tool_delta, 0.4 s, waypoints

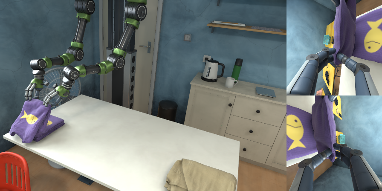R -654 608 1143, -7 49 -87, -21 -86 -46, 2, tips 0 -13 143, 12 5 147, -12 6 147. L -525 607 1084, -61 49 -62, 21 86 46, 2, tips 0 14 144, 12 -4 147, -12 -6 147. Base. Camera 798, 3 42 91, 100 -7 0

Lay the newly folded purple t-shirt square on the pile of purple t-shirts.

R509401471492500498498t500524488i500479489m500479488 L509599471508500502498t500475488i500521488m500521489 B500500500
